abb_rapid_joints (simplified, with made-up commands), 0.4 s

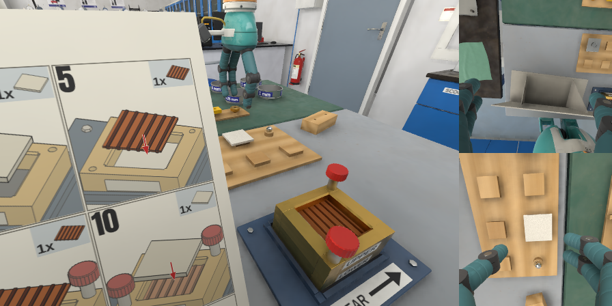R joints 91 52 -83 70 97 -81 37, 572 -238 131, 0 0 -100, 100 0 0, 67, tips 0 -43 146, 12 42 147, -12 41 147. L joints 113 56 -67 70 -74 114 -46, 507 202 424, 0 0 -100, 0 -100 0, 126, tips 0 75 145, 12 -74 147, -12 -74 147. Torso joints 483. Base. Head -25 33. Camera 191 -40 258, 76 -35 -55, -42 -91 0
T_ROB_R: MoveAbsJ [90.9,51.8,-82.5,69.8,97.1,-81.2,36.6], v10, fine, tool0;
T_ROB_R: g_MoveTo 67.1;
T_ROB_R: Set_thumb [0.0,-42.6,145.6];
T_ROB_R: Set_index [11.5,41.8,146.7];
T_ROB_R: Set_middle [-11.5,41.4,146.7];
T_ROB_L: MoveAbsJ [113.4,56.0,-66.9,70.3,-74.0,113.7,-45.8], v10, fine, tool0;
T_ROB_L: g_MoveTo 126.1;
T_ROB_L: Set_thumb [0.0,75.1,145.4];
T_ROB_L: Set_index [11.5,-74.0,146.6];
T_ROB_L: Set_middle [-11.5,-74.0,146.6];
Set_torso [482.5];
Set_base [0.0,0.0,0.0];
Set_head [-25.0,32.9];

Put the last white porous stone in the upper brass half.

T_ROB_R: MoveAbsJ [90.7,51.6,-82.5,69.0,97.2,-81.1,35.7], v100, fine, tool0;
T_ROB_R: g_MoveTo 67.6;
T_ROB_R: Set_thumb [0.0,-42.2,145.7];
T_ROB_R: Set_index [11.5,41.7,146.7];
T_ROB_R: Set_middle [-11.5,40.9,146.7];
T_ROB_L: MoveAbsJ [113.6,55.1,-67.1,69.4,-74.3,113.7,-45.9], v100, fine, tool0;
Set_base [-17.7,25.9,-0.1];
